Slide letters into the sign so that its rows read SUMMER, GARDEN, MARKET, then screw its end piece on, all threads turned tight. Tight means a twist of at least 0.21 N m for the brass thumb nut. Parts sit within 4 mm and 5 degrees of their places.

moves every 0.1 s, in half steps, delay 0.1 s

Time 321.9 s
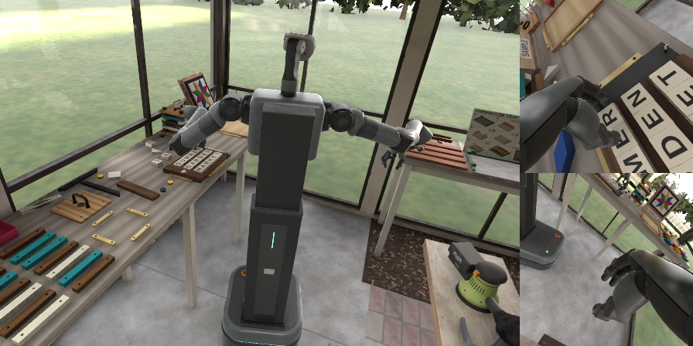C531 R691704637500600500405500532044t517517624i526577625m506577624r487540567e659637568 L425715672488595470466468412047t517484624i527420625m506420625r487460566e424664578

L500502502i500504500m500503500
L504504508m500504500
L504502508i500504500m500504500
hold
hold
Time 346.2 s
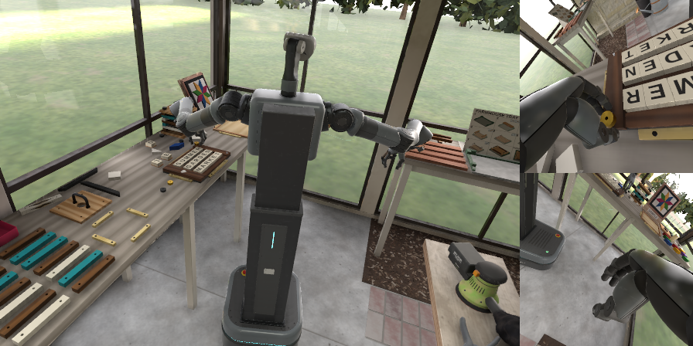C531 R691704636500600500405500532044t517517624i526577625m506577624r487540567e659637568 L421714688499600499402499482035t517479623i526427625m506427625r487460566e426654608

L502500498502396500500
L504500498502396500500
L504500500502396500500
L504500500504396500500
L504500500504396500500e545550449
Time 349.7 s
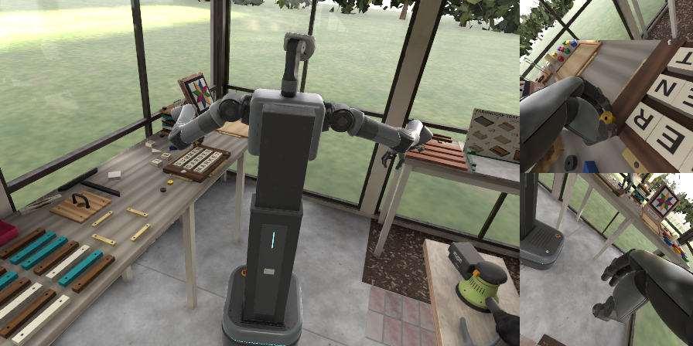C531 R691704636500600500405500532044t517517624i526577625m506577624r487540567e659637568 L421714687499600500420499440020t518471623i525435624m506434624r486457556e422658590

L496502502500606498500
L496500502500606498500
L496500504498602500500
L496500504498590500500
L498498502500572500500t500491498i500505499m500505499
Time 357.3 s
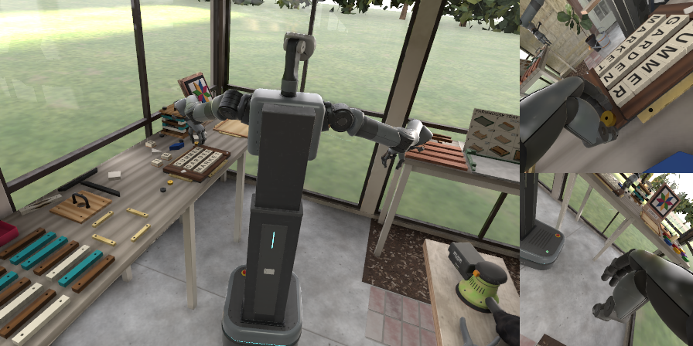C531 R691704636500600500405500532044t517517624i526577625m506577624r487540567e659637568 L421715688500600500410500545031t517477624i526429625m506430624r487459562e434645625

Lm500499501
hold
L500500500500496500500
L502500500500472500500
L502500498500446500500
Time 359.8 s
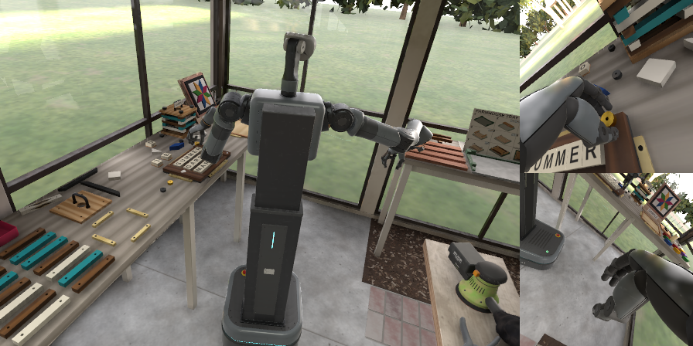C531 R691704636500600500405500532044t517517624i526577625m506577624r487540567e659637568 L421715688501600501600499504029t517476624i526430625m506430625r487460567e458680602

L502498500498458502500t500496500i499506500m500506500
L500500500498490502500t500496500i500501500m500501499
L500500498500526500500t500499500i500502500m500503499
L500500498500556498500t501492498i500504499m500505498r500500498
L500502498500580500500t501487496i499508498m500508497r500500497
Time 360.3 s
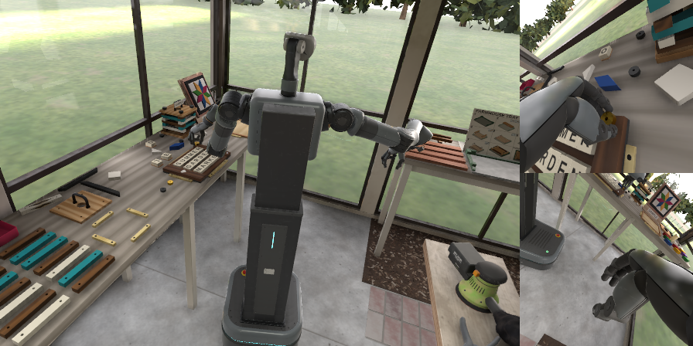C531 R691704637500600500405500532044t517517624i526577625m506577624r487540567e659637568 L421715688500600500599500516022t517473624i525434625m506435625r487460567e458680601

L500502498500594500500t501485495i499508497
L500500498500600500500t501484495i499509497m500508497r500500497e438498411
L500500498500602498500r500500497
L500502496500604498500
L500502496500604498500r500500497
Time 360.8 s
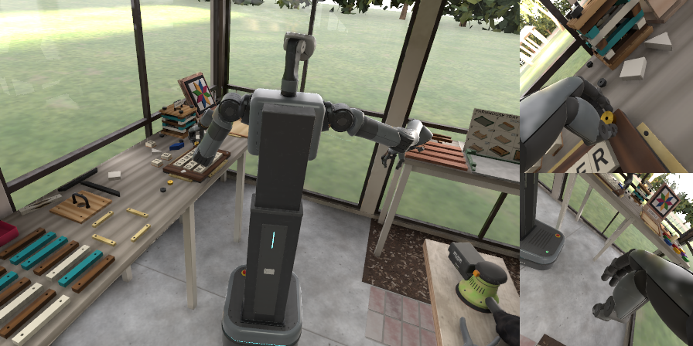C531 R691704637500600500405500532044t517517624i526577625m506577624r487540567e659637568 L421715687500600500575500434019t517471623i525435625m506436624r487460562e442679580

L500502496500602498500
L500502498500602498500
L500502498500602498500r500499498
L500502498498602498500
L498502498498602498500
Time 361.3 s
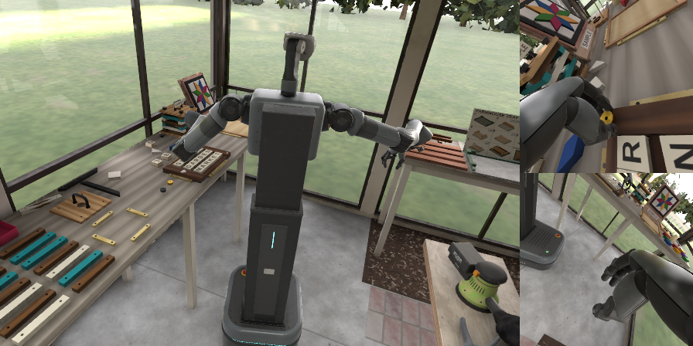C531 R691704636500600500405500532044t517517624i526577625m506577624r487540567e659637568 L421715687499600500491500400019t517471623i525435625m506436624r487459559e423663575

L498502498498602498500t501485496r500499498
L498502498498604498500e490472578
L498500500498604498500
L498500500498602498500
L498500500498602498500
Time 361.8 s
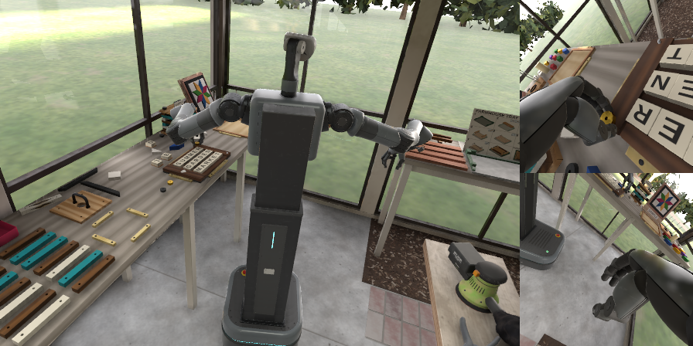C531 R691704636500600500405500532044t517517624i526577625m506577624r487540567e659637568 L421715687499600500414500450019t517471623i525435624m506436624r487458556e420654596

L498500502498602498500
L500500502500600500500
L500500502500588500500
L498498502500570502500t501488497i500507498m500506498r500499500
L498498500500540502500t500496499i500502499m500502499
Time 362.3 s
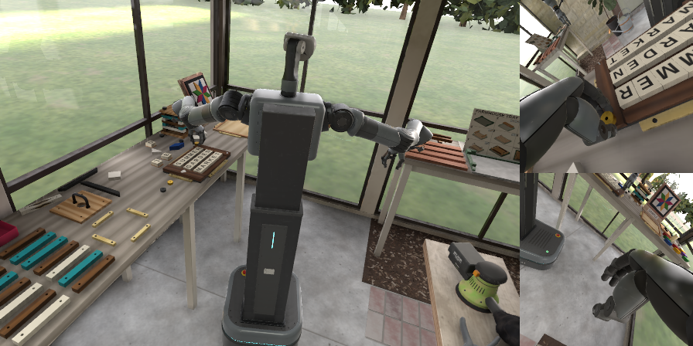C531 R691704637500600500405500532044t517517624i526577625m506577624r487540567e659637568 L421715688501600500404501527019t517471623i525435624m506436624r487458556e430647619

L498498500500516502500t500501500i500499500m500499500r500501500
Lt500501500i500499500m500499500r500501500
Lt500502500i500498500m500498500
Lt500502500i500498500m500498500
Lt500504500i500496500m500496500
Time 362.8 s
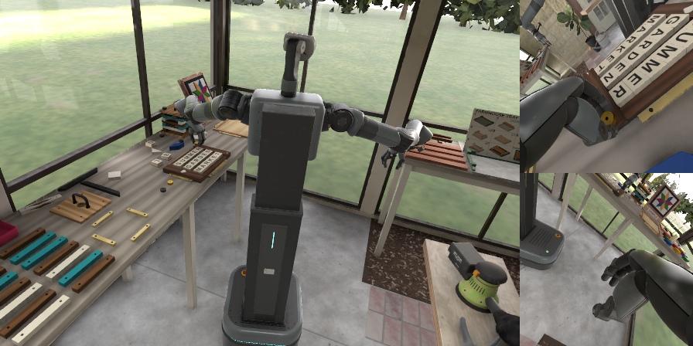C531 R691704636500600500405500532044t517517624i526577625m506577624r487540567e659637568 L421715688500600500411500545024t517474623i525433625m506433625r487458556e433645624

Lt500503500i500497500
Lm500497500r500500502
Lt500501500r500501505
Lr500500506
Lr500501506
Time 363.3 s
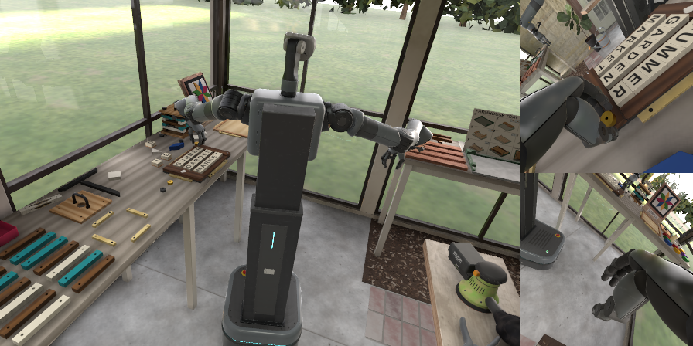C531 R691704637500600500405500532044t517517624i526577625m506577624r487540567e659637568 L421715688500600500411500545031t517477623i526429625m506429625r487459560e433645624

Lt500501500r500501505
Lr500501504
hold
L500500500500494500500
L502502500500472500500
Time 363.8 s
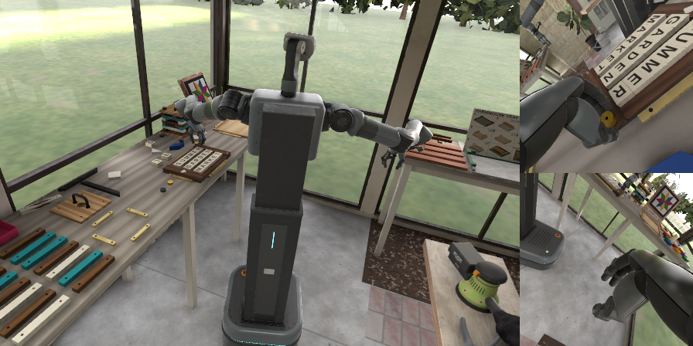C531 R691704637500600500405500532044t517517624i526577625m506577624r487540567e659637568 L421715688500600500410500544031t517477623i526429625m506429625r487460566e433646624

L502502500500446500500
L500500498500422500500
L498498496502406500500
L500500496502398500500e453526383
L502500498502398500500
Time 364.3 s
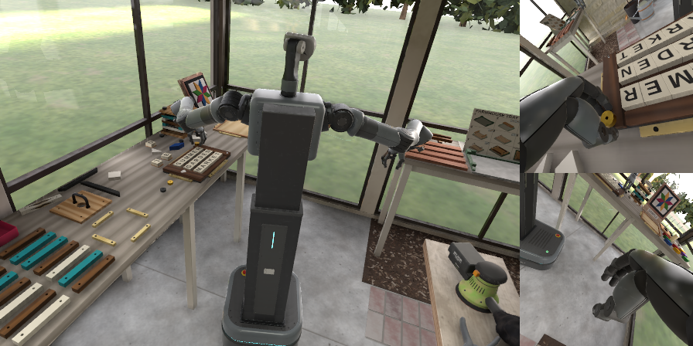C531 R691704637500600500405500532044t517517624i526577625m506577624r487540567e659637568 L421715688499600500400499492032t517477623i526429625m506429625r487460566e424652608

L502498498502398500500
L502500498502396498500
L502500500502396500500
L502500500502398500500e512530426
L504500500504398500500
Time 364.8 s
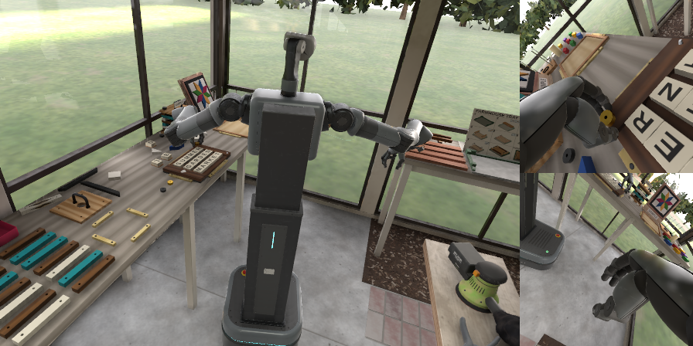C531 R691704636500600500405500532044t517517624i526577625m506577624r487540567e659637568 L421715687500600498456498410032t517477623i526429625m506429625r487460566e419658578

L504500502504398502500
L502498502502398502500
L502500502502396502500
L506502502502396502500
L506502504500396502500t503502501
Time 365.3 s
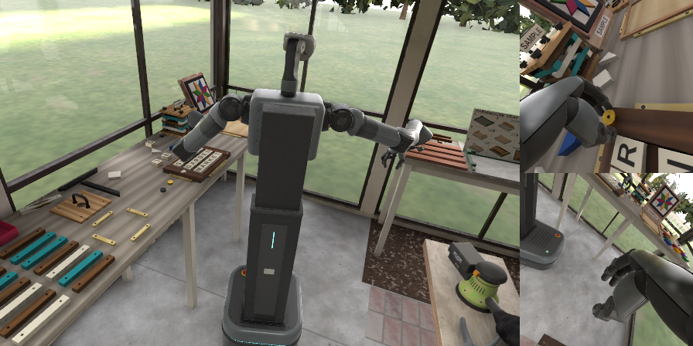C531 R691704637500600500405500532044t517517624i526577625m506577624r487540567e659637568 L421715687501600500547499412030t516476623i526429625m506429625r487460566e435674576

L502498504500396502500t501501501
L502500502500398502500
L502500502500398502500
L502500504498398502500t500496500i500502500m500503500
L502498504498410502500t500493500i500505500m500505500
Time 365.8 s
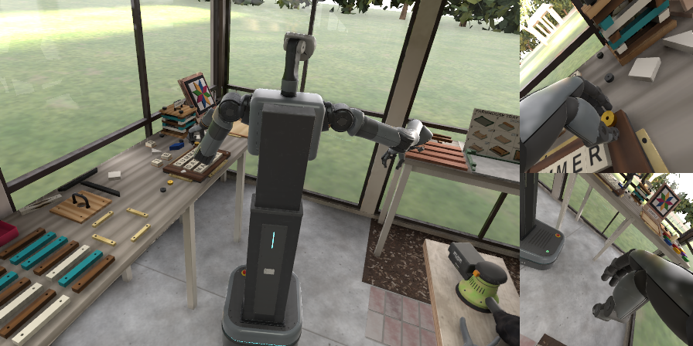C531 R691704636500600500405500532044t517517624i526577625m506577624r487540567e659637568 L421715687501600501599499486032t517478624i526429625m506429625r487460566e453680597

L504498502498430502500m500505500
L502498500498460502500t500494500i500505500m500506500
L500500500500490500500t500500499i500502500m500506500e498494510
L500500498500526500500t500494498i500503499m500503498
L500500498500556500500t501487496i500505498m500505497r500500497
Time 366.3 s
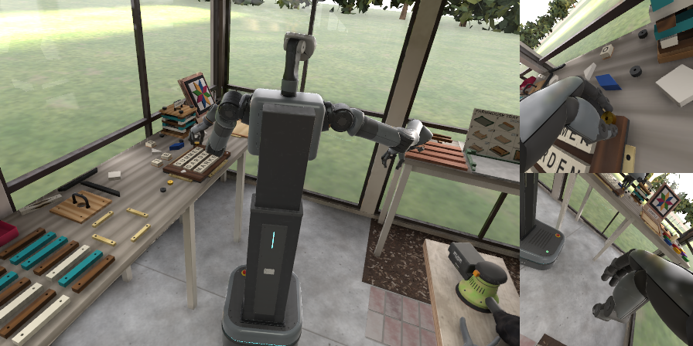C531 R691704637500600500405500532044t517517624i526577625m506577624r487540567e659637568 L421715688500600500597500526022t517473624i525434625m506435626r487460566e457679604

L502502498498580500500
L500500498500594500500r500500497
L500500498500602500500t501487497i500506499m500505498r500500497e436494411
L500500498500604498500t501486496i499507498m500506498r500500497
L500502498500604498500t501485496r500500497
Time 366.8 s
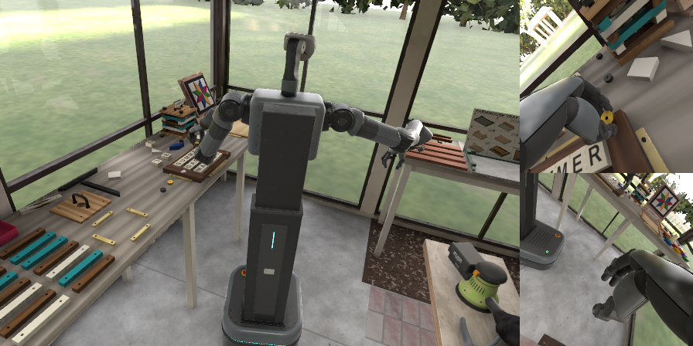C531 R691704636500600500405500532044t517517624i526577625m506577624r487540567e659637568 L421715687500600500586500449019t517471623i525434624m506435624r487460562e443679583

L500502498500602498500i499508498r500500497
L500502498500602500500e423444454
L498502498500604498500
L500502498500604498500m500507497r500499498
L500502498500602498500e438426519
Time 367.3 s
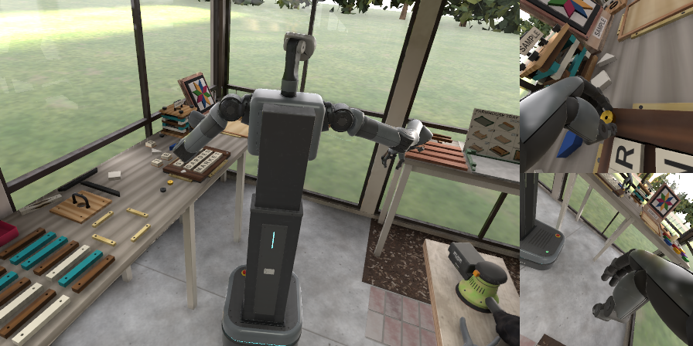C531 R691704636500600500405500532044t517517624i526577625m506577624r487540567e659637568 L421715687499600500509500400019t517470623i525434624m506435624r487460559e423663574

L498504500498602498500
L498502500498602498500r500499499e479460564
L500500500498602498500
L500502502498604498500
L500500502500604498500
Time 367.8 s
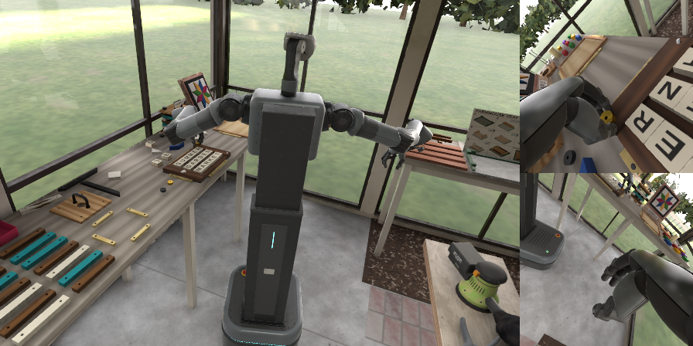C531 R691704636500600500405500532044t517517624i526577625m506577624r487540567e659637568 L421715687499600500425499434019t517470623i525434624m506435624r487458557e418653591

L500500502500602498500
L500500502498602500500
L500500502498600500500
L500500502498588500500
L500498502500570502500t501489497i500506498m500505498r500499500
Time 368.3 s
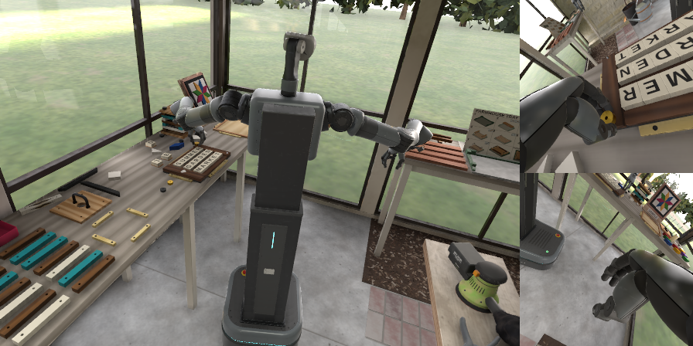C531 R691704637500600500405500532044t517517624i526577625m506577624r487540567e659637568 L421715688501600500402501520019t517470623i525434624m506435624r487458557e430646620

L500498500500542502500t500496499i500502499m500502499
Lt500501500i500499500m500499500r500501500
Li500499500m500498500r500501500
L500498500t500501500i500498500m500498500
Lt500502500i500498500m500498500
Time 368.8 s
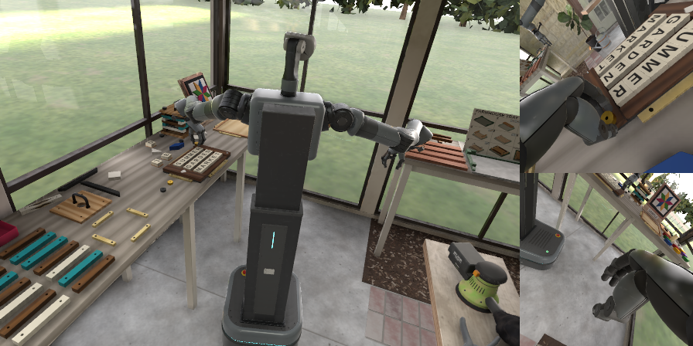C531 R691704636500600500405500532044t517517624i526577625m506577624r487540567e659637568 L421715688500600500410500545023t517473624i525433624m506433624r487458557e434644625

Lt500504500i500496500m500496500
Li500498500m500498500
Lt500503500m500498500r500501503
Lr500501505
Lr500500507
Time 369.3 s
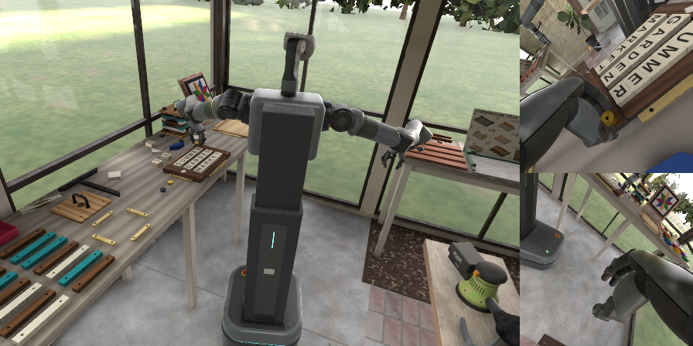C531 R691704637500600500405500532044t517517624i526577625m506577624r487540567e659637568 L421715688500600500410500544030t517476624i526430624m506430624r487459557e434644625

Li500499500r500501506
Lm500499500r500500505
hold
Lr500500502
L500500500500496500500
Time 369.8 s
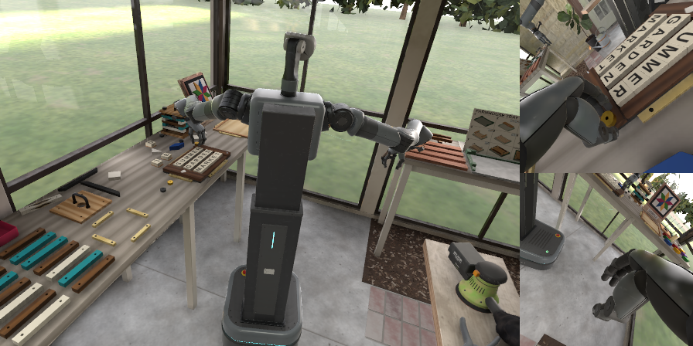C531 R691704637500600500405500532044t517517624i526577625m506577624r487540567e659637568 L421715688500600500410500544031t517477624i526429624m506429624r487459566e434644625

L500502500500474500500
L500502498500446500500
L500502496500420500500
L498500496502406500500
L498498496502398500500e449524381
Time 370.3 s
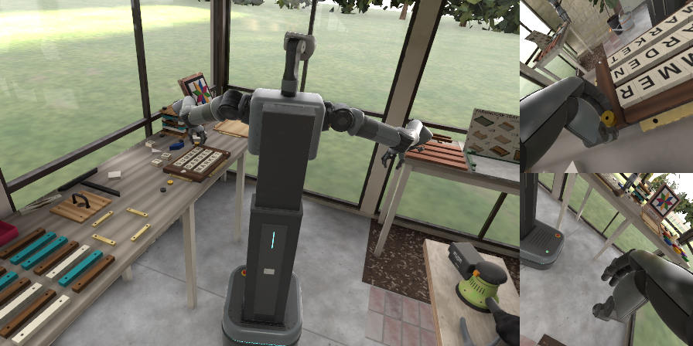C531 R691704637500600500405500532044t517517624i526577625m506577624r487540567e659637568 L421715688499600499400499501032t517477624i526429624m506429624r487460567e424650608

L502498498502396500500
L504500498502396500500
L502500498502398500500
L500500498502400500500
L500500500504400500500
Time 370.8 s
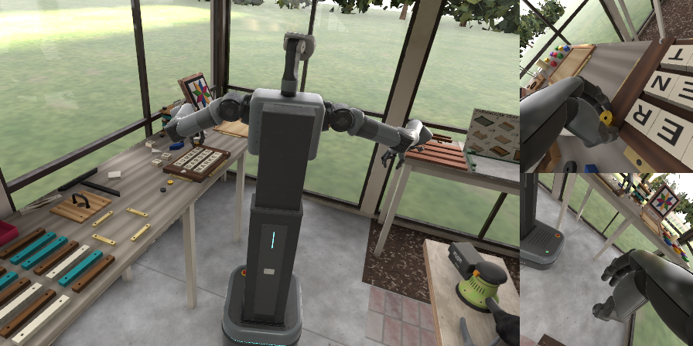C531 R691704637500600500405500532044t517517624i526577625m506577624r487540567e659637568 L421715687499600498440498420032t517477624i526429624m506429624r487460567e416653581

L504500500504402500500e521538444
L506500500504402500500
L502500502502400502500
L502500502502398502500t500501500
L506502502502398502500
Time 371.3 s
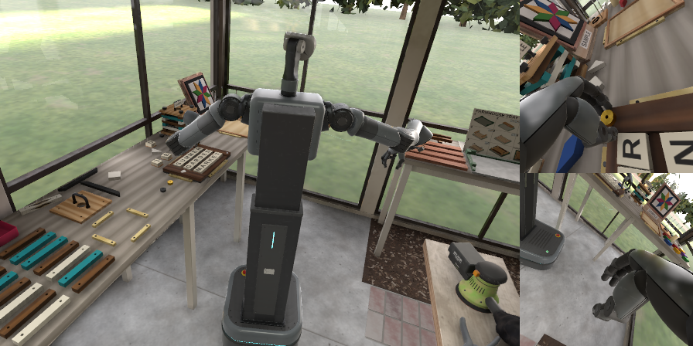C531 R691704636500600500405500532044t517517624i526577625m506577624r487540567e659637568 L420715687500600499526499403030t515475623i526429624m506429624r487460567e427668574

L506502502500396502500
L502500502500396502500
L502500504500396502500
L500500504500396502500e564520587
L500498502500398502500t500499500m500501500
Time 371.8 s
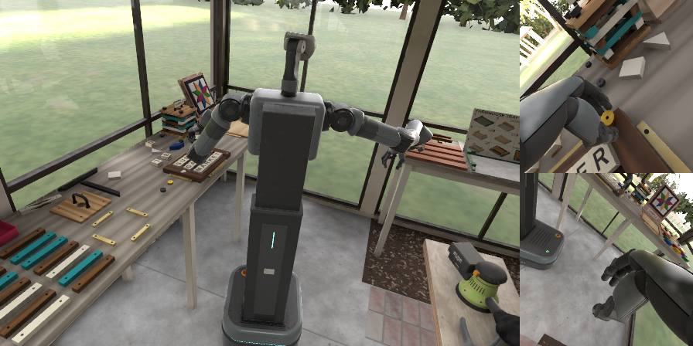C531 R691704636500600500405500532044t517517624i526577625m506577624r487540567e659637568 L421715687501600500594499465032t517477623i526429624m506429624r487460567e446679591

L502498502498408502500t500493500i499506500m500506500
L504498502498424502500i499508500m500507500
L502500500498454502500t500496499i500501500m500501500r500500499
L500500500t501491498i500502499m500502499r500500497
L500500498500518500500t502486496i500505498m500505498
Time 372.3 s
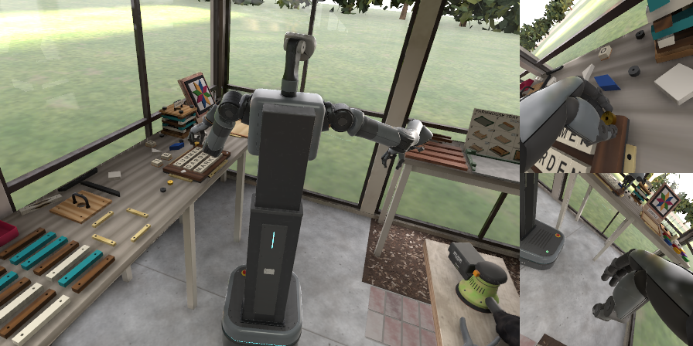C531 R691704637500600500405500532044t517517624i526577625m506577624r487540567e659637568 L421715688500600500596500528023t516473623i525433625m506433624r487460566e456678606

L500500498500548500500i499507498r500500497
L498500498500576500500r500500497e452508429
L498500498500594500500t501488497m500505499r500500497
L498500498500602500500m500505498r500500497
L498502498500604500500r500500497e432478414
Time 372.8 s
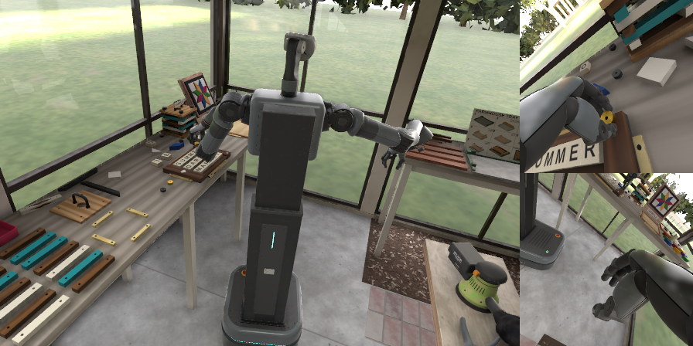C531 R691704636500600500405500532044t517517624i526577625m506577624r487540567e659637568 L421715687500600500595500470020t518471623i525434624m506435624r487460561e444679588

L498502498500604498500t500487496
L500502498500604498500r500499498
L500502498500604500500
L498502498500604500500
L498502498500602498500t500488497r500499499
